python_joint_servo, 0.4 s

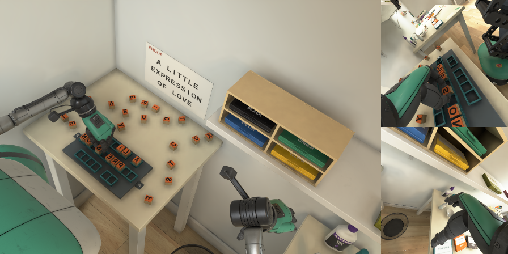R joints 82 30 -64 102 -132 95 -120, 544 -54 273, 0 0 -100, 100 0 0, 96, tips 15 -12 123, 21 106 124, 4 106 125, -13 107 122, -28 104 102. L joints -25 52 34 96 94 -85 -81, 315 467 39, 0 0 -100, -43 90 0, 7, tips 15 -30 124, 16 -60 125, 7 -45 63, -10 -43 56, -22 -42 50. Torso joints 280. Base. Camera 132 -235 1060, 39 50 -77, 87 -47 13
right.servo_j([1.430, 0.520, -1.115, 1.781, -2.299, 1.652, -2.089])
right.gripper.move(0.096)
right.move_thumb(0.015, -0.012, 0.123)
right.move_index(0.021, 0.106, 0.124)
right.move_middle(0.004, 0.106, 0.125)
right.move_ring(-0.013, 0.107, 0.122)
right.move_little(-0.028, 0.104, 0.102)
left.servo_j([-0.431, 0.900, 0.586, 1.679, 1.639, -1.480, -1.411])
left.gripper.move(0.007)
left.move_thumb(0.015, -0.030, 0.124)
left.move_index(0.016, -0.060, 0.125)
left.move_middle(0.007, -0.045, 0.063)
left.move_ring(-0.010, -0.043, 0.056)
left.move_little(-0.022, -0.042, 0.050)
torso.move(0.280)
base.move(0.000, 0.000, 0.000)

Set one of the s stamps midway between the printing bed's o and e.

left.servo_j([-0.428, 0.897, 0.576, 1.676, 1.635, -1.472, -1.415])
left.gripper.move(0.000)
left.move_thumb(0.017, -0.043, 0.120)
left.move_index(0.017, -0.049, 0.121)
left.move_ring(-0.010, -0.044, 0.056)
